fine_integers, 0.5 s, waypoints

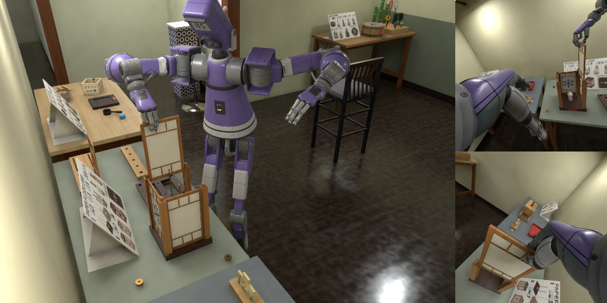R 522 -74 487, 1 6 -100, 67 74 5, 2, tips 15 38 124, 23 55 125, 6 55 125, -10 43 55. L 288 400 490, 17 -38 -91, -95 20 -26, 96, tips 15 12 123, 21 -106 124, 4 -106 125, -13 -107 122. Base. Camera 1566 616 1095, -80 -31 -51, -35 94 -2
52207,-7361,48681,-11208,-29163,-982,171,1468,3805,12405,2303,5460,12548,616,5492,12513,-996,4314,5546,28811,40023,48972,18204,-23480,6316,9600,1509,1205,12307,2106,-10568,12422,399,-10622,12529,-1251,-10690,12154,0,0,0

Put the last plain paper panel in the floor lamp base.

52220,-7076,31435,-10913,-29333,-1069,0,1528,4718,12107,2244,4953,12359,601,5059,12302,-993,4269,5584,28783,40056,48983,18204,-23480,6316,9600,1509,1205,12307,2108,-10568,12423,402,-10622,12529,-1249,-10690,12154,4,10,-1
